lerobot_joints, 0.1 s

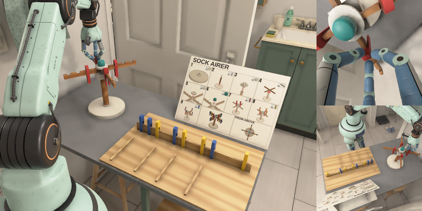R joints -6 44 57 1 67 -62, 667 80 1079, 12 4 -99, 36 93 8, 15, tips 0 -18 146, 10 6 146, -15 8 146. Torso joints 315. Base. Camera -402 -337 1540, 83 10 -55, 12 -99 0
{"j1.pos": -6.4, "j2.pos": 43.9, "j3.pos": 56.7, "j4.pos": 0.9, "j5.pos": 67.4, "j6.pos": -62.2, "grip.pos": 11, "thumb_x.pos": 0.0, "thumb_y.pos": -18.0, "thumb_z.pos": 146.2, "index_x.pos": 10.5, "index_y.pos": 6.3, "index_z.pos": 145.8, "middle_x.pos": -14.7, "middle_y.pos": 8.3, "middle_z.pos": 146.1, "t1.pos": 314.6, "forward.pos": 0.0, "left.pos": 0.0, "turn_left.pos": 0.0}

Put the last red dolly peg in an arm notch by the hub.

{"j1.pos": -6.5, "j2.pos": 42.8, "j3.pos": 53.4, "j4.pos": 0.6, "j5.pos": 71.9, "j6.pos": -63.3, "grip.pos": 19, "thumb_x.pos": 0.0, "thumb_y.pos": -22.3, "thumb_z.pos": 146.3, "index_x.pos": 18.0, "index_y.pos": 9.9, "index_z.pos": 146.7, "middle_x.pos": -19.4, "middle_y.pos": 11.2, "middle_z.pos": 146.1, "t1.pos": 314.6, "forward.pos": -0.1, "left.pos": 0.0, "turn_left.pos": 0.0}
